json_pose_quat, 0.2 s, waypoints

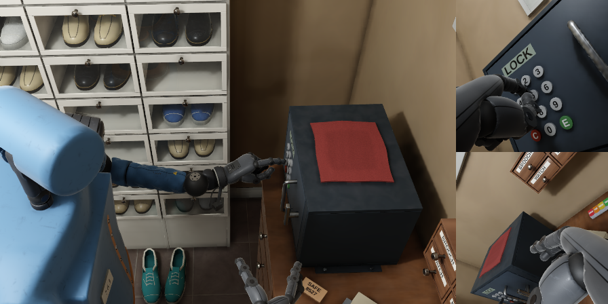R 470 -37 1101, -1 100 -7, 96 -1 -27, 96, tips 17 -13 122, 29 106 124, 6 107 125, -18 107 121. L 521 398 884, 81 16 -56, -51 -27 -82, 0, tips 35 -77 95, 30 -110 120, 6 -40 65, -13 -38 60. Camera 379 -542 1963, 1 69 -72, 100 -3 0
{"right": {"position": [0.470, -0.037, 1.101], "rotation": [0.544, -0.581, -0.447, -0.409], "gripper": 0.096, "thumb": [0.017, -0.013, 0.122], "index": [0.029, 0.106, 0.124], "middle": [0.006, 0.107, 0.125], "ring": [-0.018, 0.107, 0.121]}, "left": {"position": [0.521, 0.398, 0.884], "rotation": [0.336, -0.728, 0.500, -0.328], "gripper": 0.000, "thumb": [0.035, -0.077, 0.095], "index": [0.030, -0.110, 0.120], "middle": [0.006, -0.040, 0.065], "ring": [-0.013, -0.038, 0.060]}}

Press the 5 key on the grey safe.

{"right": {"position": [0.470, -0.038, 1.101]}, "left": {"position": [0.534, 0.400, 0.883], "rotation": [0.337, -0.727, 0.499, -0.331], "thumb": [0.036, -0.077, 0.095], "index": [0.029, -0.110, 0.121], "ring": [-0.013, -0.038, 0.059]}}
